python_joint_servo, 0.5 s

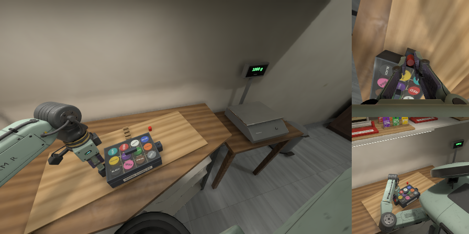R joints -85 102 75 124 -108 -95 25, 581 131 908, 0 0 -100, 92 39 0, 18. Torso joints 609. Base. Camera 232 -38 1349, 69 -34 -64, -44 -90 0
arm.servo_j([-1.475, 1.785, 1.317, 2.167, -1.892, -1.659, 0.441])
arm.gripper.move(0.018)
torso.move(0.609)
base.move(0.000, 0.000, 0.000)

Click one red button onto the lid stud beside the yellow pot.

arm.servo_j([-1.473, 1.765, 1.371, 2.183, -1.847, -1.624, 0.436])
arm.gripper.move(0.000)
